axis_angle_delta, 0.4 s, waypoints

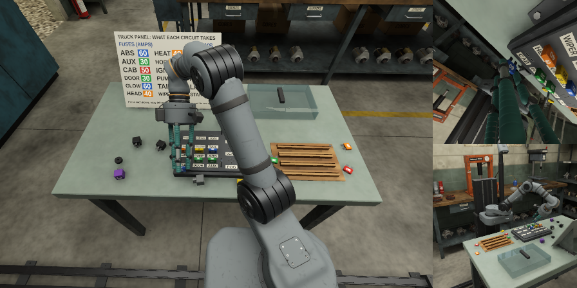R 342 297 76, -70 -1 -71, 71 -2 -70, 34. Base. Head 2 54. Camera 13 171 646, 59 2 -81, 3 -100 0

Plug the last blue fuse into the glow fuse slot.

position: 4.3 -2.1 3.8; rotation: -0.13 -0.99 -0.02 1.3; gripper: 2.5
base: 0.0 0.0 0.0
head: -0.1 0.0
